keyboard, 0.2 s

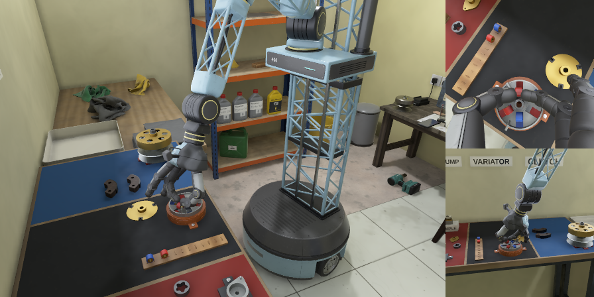R -138 566 726, -25 89 -38, -76 6 65, 7, tips 0 -18 158, 30 100 174, 0 12 160, -30 100 174. Camera 616, -1 47 88, 100 2 0

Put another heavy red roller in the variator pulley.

> a2 f1 w1 i1 j1 x7
